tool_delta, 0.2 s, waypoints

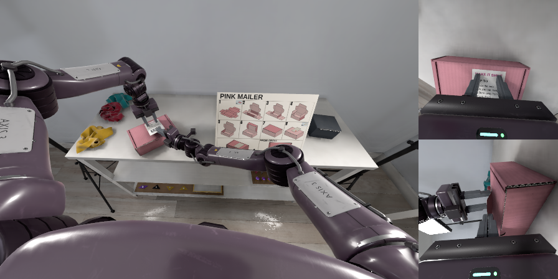R -243 522 448, -83 10 56, 8 99 -5, 0. L -303 529 516, -3 100 4, 82 0 57, 36. Base. Head 9 53. Camera 611, 0 80 60, 100 0 0

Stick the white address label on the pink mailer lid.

R502500501500500500499 L500501507500500500500 B500500500
